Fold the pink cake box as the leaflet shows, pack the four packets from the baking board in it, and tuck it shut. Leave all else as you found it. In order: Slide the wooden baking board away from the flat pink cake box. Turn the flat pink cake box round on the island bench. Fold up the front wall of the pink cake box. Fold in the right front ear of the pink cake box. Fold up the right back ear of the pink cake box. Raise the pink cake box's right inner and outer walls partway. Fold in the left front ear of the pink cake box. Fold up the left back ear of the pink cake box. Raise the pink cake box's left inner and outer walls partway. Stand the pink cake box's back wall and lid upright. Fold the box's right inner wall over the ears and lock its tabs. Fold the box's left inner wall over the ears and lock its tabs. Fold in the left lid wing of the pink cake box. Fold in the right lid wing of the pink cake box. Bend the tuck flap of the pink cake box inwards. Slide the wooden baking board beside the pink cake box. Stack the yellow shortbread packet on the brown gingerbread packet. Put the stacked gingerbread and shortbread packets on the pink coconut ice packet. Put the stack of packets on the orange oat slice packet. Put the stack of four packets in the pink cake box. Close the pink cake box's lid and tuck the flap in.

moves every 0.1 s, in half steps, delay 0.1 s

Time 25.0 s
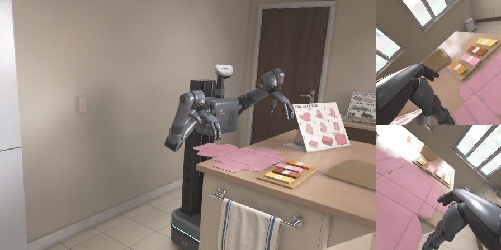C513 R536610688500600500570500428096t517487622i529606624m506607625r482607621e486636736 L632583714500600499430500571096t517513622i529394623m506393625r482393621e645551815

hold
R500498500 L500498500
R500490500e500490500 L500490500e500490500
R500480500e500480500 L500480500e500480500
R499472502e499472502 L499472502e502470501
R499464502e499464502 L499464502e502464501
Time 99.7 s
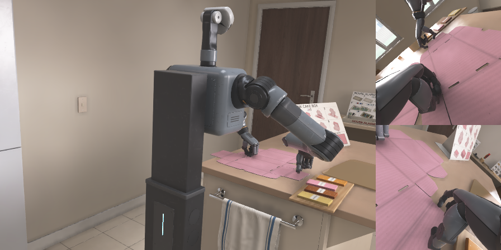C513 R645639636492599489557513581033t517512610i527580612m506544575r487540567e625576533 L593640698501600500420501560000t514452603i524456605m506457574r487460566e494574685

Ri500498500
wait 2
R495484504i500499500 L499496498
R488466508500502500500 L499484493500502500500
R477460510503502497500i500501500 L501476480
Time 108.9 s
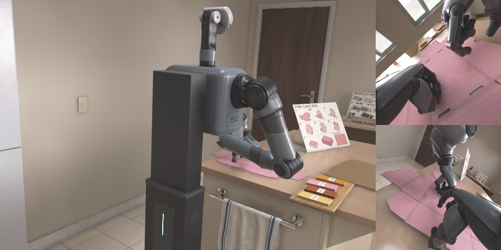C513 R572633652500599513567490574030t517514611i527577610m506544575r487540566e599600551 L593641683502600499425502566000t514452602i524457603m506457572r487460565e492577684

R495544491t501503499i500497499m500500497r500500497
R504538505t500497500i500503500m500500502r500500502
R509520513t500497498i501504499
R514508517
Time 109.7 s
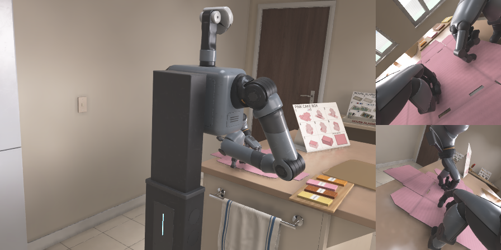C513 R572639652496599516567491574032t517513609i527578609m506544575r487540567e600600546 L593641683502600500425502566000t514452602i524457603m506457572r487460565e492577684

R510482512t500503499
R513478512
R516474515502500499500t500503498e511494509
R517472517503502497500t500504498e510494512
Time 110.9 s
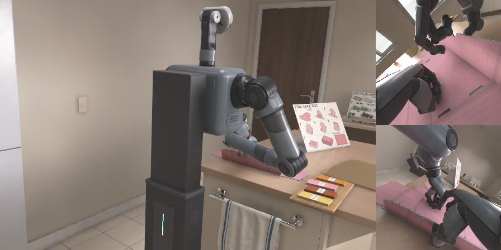C513 R582626660506596527567476570027t518517607i527578609m506544575r487540567e603598550 L593641683502600500425502566000t514452602i524457603m506457572r487460566e492576684

R554510493t498499500e529482475
R560506487502500499500t498498500
R564506482502500499500
R567504479505500496500
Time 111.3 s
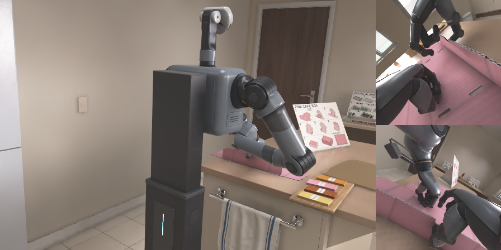C513 R594627657507596528567475570029t518515608i527578609m506544575r487540567e609594543 L593641683502600500425502566000t514452602i524457603m506457572r487460566e492577684

R567504479506502495500
R565506489511504491500t498500499e517478461
R561508500514504488500
R549514508512502490500
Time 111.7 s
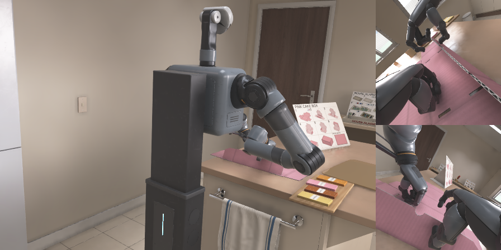C513 R606627653513593535566465567029t517515608i527578609m506544575r487540567e613589535 L593641683502600500425502566000t514452602i524457603m506457572r487460566e492576684

R535516512509502492500
R522512510
R512508508502500499500t499499500
hold
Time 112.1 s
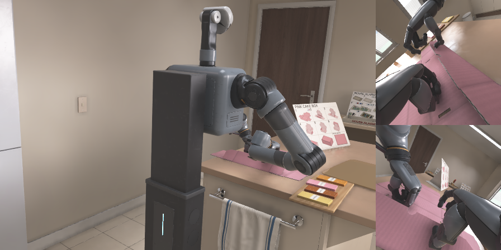C513 R610628654517591539565460565029t517515608i527578609m506544575r487540567e612589534 L593641683502600500425502566000t514452602i524457603m506457572r487460566e492576684

Rt500499500
R508506503499498498500
R503502495496486501500
R497498487494474505500
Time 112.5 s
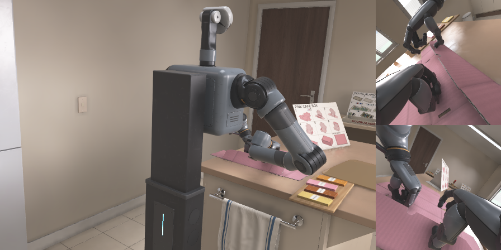C513 R610628654516591539564460566030t517514608i527578609m506544575r487540567e612589534 L593641683502600500425502566000t514452602i524457603m506457572r487460566e492576684

R496496483494468505500
R496500480493466504500e538446470
R497502481493466504500e540442476
R498504483491466505500
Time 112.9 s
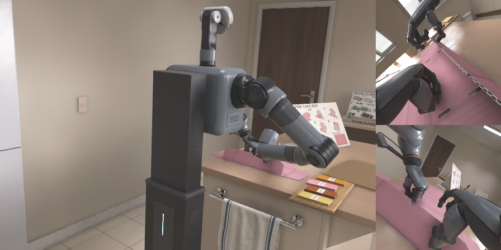C513 R607626649504593536545466583030t517514608i527578609m506544575r487540567e621577527 L593641683502600500425502566000t514452602i524457603m506457572r487460566e492577684

R500506482490466506500
R501508480490466504500
R502508477490466504500
R502510477490468504500
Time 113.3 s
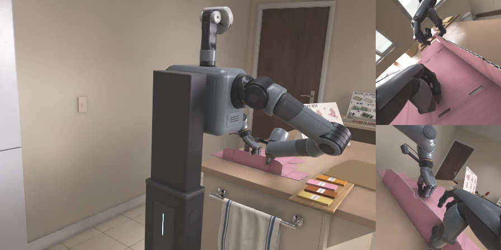C513 R606627644494595530526473593030t517514608i527578609m506544575r487540567e627568524 L593641683502600500425502566000t514452602i524457603m506457572r487460566e492577684

R502512475490468504500
R504514470491466502500
R511518467493470501500
R515522463493476501500
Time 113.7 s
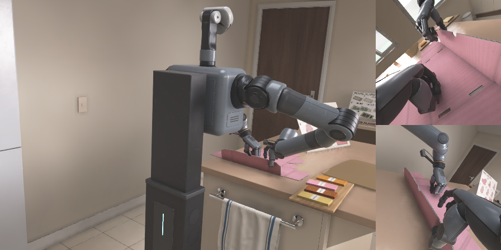C513 R605629637487597521503479598030t517514608i527578609m506544575r487540567e632555524 L593641683502600500425502566000t514452602i524457603m506457572r487460566e492577684

R516522460494478502500t501500500
R515522463496480501500
R513514481497488500500
R507508496
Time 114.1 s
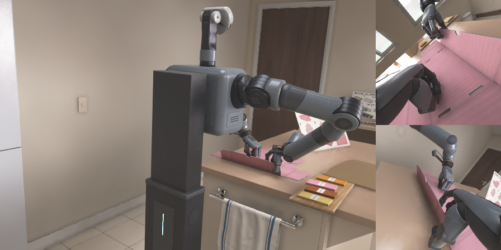C513 R608633628484597516488482598030t518514608i527578609m506544575r487540567e634545523 L593641683502600500425502566000t514452602i524457603m506457572r487460566e492577684

hold
hold
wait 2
R504504507
R506504510
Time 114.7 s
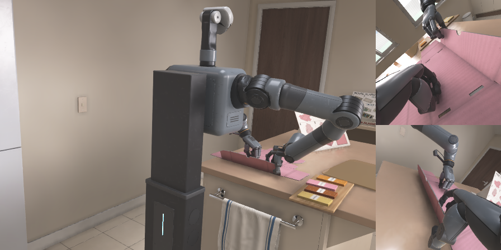C513 R608633627484598516488482598030t518514608i527578609m506544575r487540567e634545523 L593641683502600500425502566000t514452602i524457603m506457572r487460566e492577684

R508506509
hold
hold
R508502506498498501500
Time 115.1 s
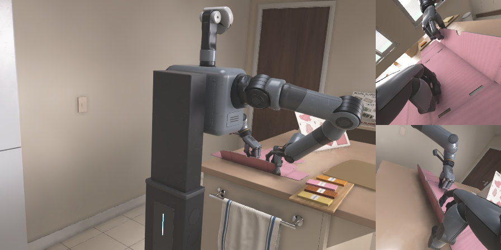C513 R608634628484598516488482598030t518514608i527578609m506544575r487540567e635545524 L593641683502600500425502566000t514452602i524457603m506457572r487460566e492577684

R518504511498490501500
R529506518500478500500
R527500519500470500500
R519496518498466501500
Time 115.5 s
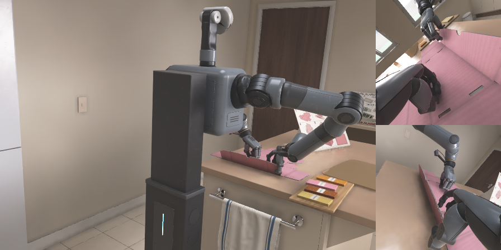C513 R611634630483597514477482596030t518514608i527578609m506544575r487540567e639537534 L593641683502600500425502566000t514452602i524457603m506457572r487460566e492577684

R512494516498464501500
R510494518501462502500
R509494519501462502500t499501500
R507494520501462504500
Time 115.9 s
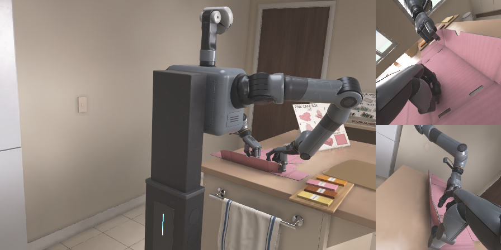C513 R613632632480597510455481587030t518514608i527578609m506544575r487540567e641530545 L593641683502600500425502566000t514452602i524457603m506457572r487460566e492577684

R505492530502466506500
R502490538507470508500
R495488546509480511500
R487488549512494514500
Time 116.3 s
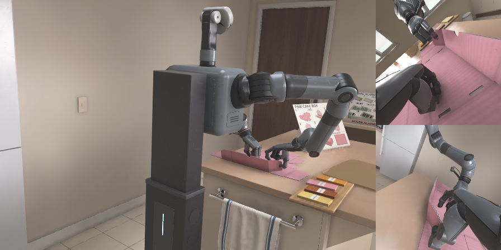C513 R613629639473596508434476571030t517515608i527578609m506544575r487540567e642530559 L593641683502600500425502566000t514452602i524457603m506457572r487460566e492577684

R478492545513506515500t499500499
R472494541515514514500
R462498533513518512500
R459504523512522511500
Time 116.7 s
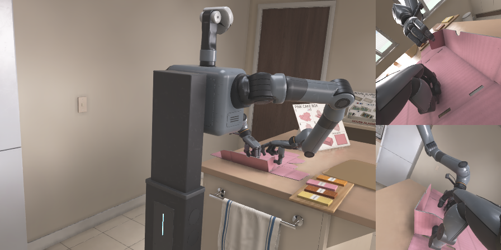C513 R607627647465592518439464570030t517515608i527578609m506544575r487540567e642535558 L593641683502600500425502566000t514452602i524457603m506457572r487460566e492577684

R461508513508520509500
R466512503505516506500
R469514498505512503500t501500500
R479512497
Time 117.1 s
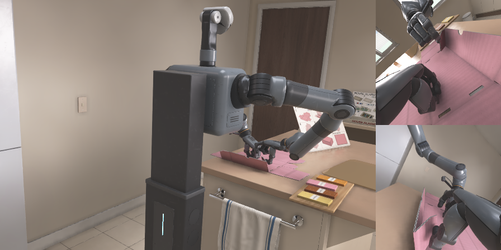C513 R597628649463588529452455575029t516515608i527578609m506544575r487540567e641545549 L593641683502600500425502566000t514452602i524457603m506457572r487460566e492577684

R514502504496498498500
R549490511492494497500t501499500
R565488505495496497500
R566494488496498498500
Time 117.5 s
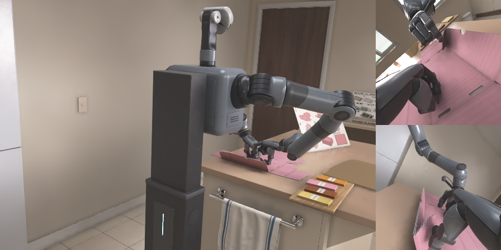C513 R601626649464589527451457576030t517515608i527578609m506544575r487540567e641540551 L593641683502600500425502566000t514452602i524457603m506457572r487460566e492577684

R560502469
R549500462 L493540501t504505506i501493506
R542476482497496497500
R540450510495492491500t500498502i500502502
